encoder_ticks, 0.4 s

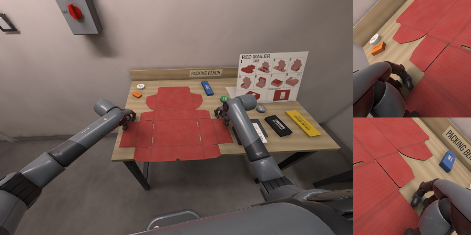R joints 10 24 0 95 26 -75 -3, 565 -359 3, -15 -2 -99, 98 12 -15, 23, tips 17 19 108, 26 74 109, 6 44 75, -13 40 67. L joints 36 42 -49 88 41 -58 26, 632 173 3, -12 6 -99, -93 34 14, 24, tips 17 -19 108, 26 -74 109, 6 -44 75, -13 -40 67. Torso joints 668. Base. Head -10 50. Camera 124 -13 619, 63 -11 -76, -17 -98 0
2159,2324,2049,3126,2341,1191,2019,23,17,19,108,26,74,109,6,44,75,-13,40,67,2456,2520,1495,3047,2516,1385,2345,24,17,-19,108,26,-74,109,6,-44,75,-13,-40,67,668,0,0,2048,1934,2616

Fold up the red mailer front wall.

2162,2325,2050,3126,2344,1182,2020,23,17,19,108,26,73,110,6,44,75,-13,40,67,2459,2520,1494,3047,2522,1377,2343,25,17,-17,108,26,-75,109,6,-45,75,-13,-40,68,668,0,0,2048,1935,2616
